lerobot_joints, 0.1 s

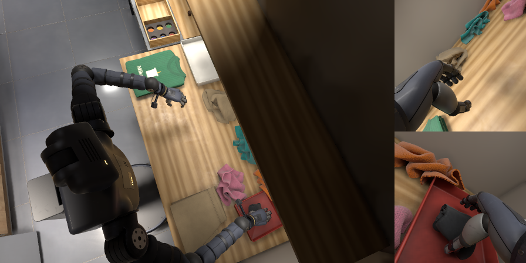R joints 31 36 -45 58 16 -25 45, 646 -375 802, 20 -3 -98, 97 -13 20, 96, tips 15 -10 124, 21 103 125, 4 103 126, -13 104 122, -27 99 105. L joints -12 63 -11 112 56 -38 0, 442 339 924, 8 -4 -100, -90 42 -9, 50, tips 15 -14 124, 21 -79 125, 4 -79 125, -13 -79 122, -28 -81 110. Torso joints 827. Base. Camera 258 -191 2136, 18 27 -95, 92 -38 7
{"right_j1.pos": 30.7, "right_j2.pos": 36.1, "right_j3.pos": -45.3, "right_j4.pos": 58.2, "right_j5.pos": 15.7, "right_j6.pos": -25.3, "right_j7.pos": 44.9, "right_grip.pos": 100, "right_thumb_x.pos": 15.4, "right_thumb_y.pos": -10.3, "right_thumb_z.pos": 123.5, "right_index_x.pos": 21.4, "right_index_y.pos": 103.3, "right_index_z.pos": 124.9, "right_middle_x.pos": 3.7, "right_middle_y.pos": 103.0, "right_middle_z.pos": 125.7, "right_ring_x.pos": -12.6, "right_ring_y.pos": 103.7, "right_ring_z.pos": 121.8, "right_little_x.pos": -27.2, "right_little_y.pos": 99.2, "right_little_z.pos": 105.0, "left_j1.pos": -12.3, "left_j2.pos": 62.9, "left_j3.pos": -10.5, "left_j4.pos": 112.3, "left_j5.pos": 56.5, "left_j6.pos": -38.0, "left_j7.pos": -0.2, "left_grip.pos": 52, "left_thumb_x.pos": 15.3, "left_thumb_y.pos": -14.3, "left_thumb_z.pos": 124.1, "left_index_x.pos": 21.3, "left_index_y.pos": -79.0, "left_index_z.pos": 125.2, "left_middle_x.pos": 4.1, "left_middle_y.pos": -78.9, "left_middle_z.pos": 125.2, "left_ring_x.pos": -12.8, "left_ring_y.pos": -79.1, "left_ring_z.pos": 121.8, "left_little_x.pos": -27.8, "left_little_y.pos": -81.1, "left_little_z.pos": 109.6, "t1.pos": 827.0, "forward.pos": 0.0, "left.pos": 0.0, "turn_left.pos": 0.0}

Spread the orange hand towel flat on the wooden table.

{"right_j1.pos": 30.2, "right_j2.pos": 38.4, "right_j3.pos": -44.9, "right_j4.pos": 63.2, "right_j5.pos": 16.6, "right_j6.pos": -28.7, "right_j7.pos": 45.0, "right_grip.pos": 100, "right_thumb_x.pos": 15.5, "right_thumb_y.pos": -10.0, "right_thumb_z.pos": 123.6, "right_index_x.pos": 21.3, "right_index_y.pos": 103.3, "right_index_z.pos": 124.9, "right_middle_x.pos": 3.7, "right_middle_y.pos": 102.7, "right_middle_z.pos": 125.6, "right_ring_x.pos": -12.6, "right_ring_y.pos": 103.9, "right_ring_z.pos": 121.8, "right_little_x.pos": -27.9, "right_little_y.pos": 101.9, "right_little_z.pos": 103.5, "left_j1.pos": -12.3, "left_j2.pos": 62.9, "left_j3.pos": -10.5, "left_j4.pos": 112.3, "left_j5.pos": 56.5, "left_j6.pos": -38.1, "left_j7.pos": -0.2, "left_grip.pos": 52, "left_thumb_x.pos": 15.5, "left_thumb_y.pos": -14.0, "left_thumb_z.pos": 124.1, "left_index_x.pos": 21.2, "left_index_y.pos": -79.2, "left_index_z.pos": 125.2, "left_middle_x.pos": 4.1, "left_middle_y.pos": -78.9, "left_middle_z.pos": 125.2, "left_ring_x.pos": -12.8, "left_ring_y.pos": -78.4, "left_ring_z.pos": 121.8, "left_little_x.pos": -27.7, "left_little_y.pos": -81.3, "left_little_z.pos": 109.6, "t1.pos": 827.1, "forward.pos": 0.0, "left.pos": 0.0, "turn_left.pos": 0.0}
